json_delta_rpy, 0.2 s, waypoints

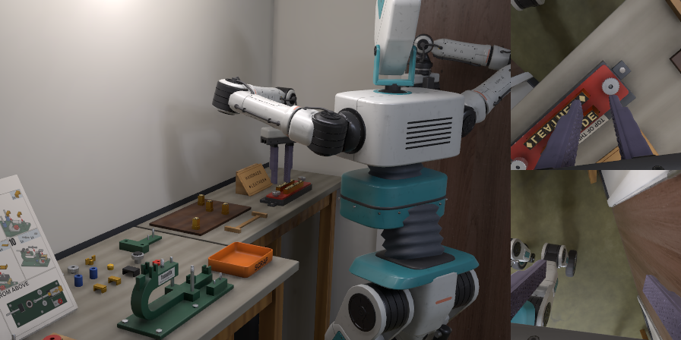R 280 -340 241, 0 0 -100, 0 -100 0, 128. L 459 66 74, 0 0 -100, 11 99 0, 36. Base. Camera -1238 1365 632, 79 -56 -24, -57 -82 2

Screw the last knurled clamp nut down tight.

{"right": {"position": {"x": 0.0, "y": -0.1, "z": -0.1}}, "left": {"position": {"x": 6.6, "y": -13.8, "z": -0.2}, "rotation": {"roll": 0.0, "pitch": 0.0, "yaw": 25.7}}}
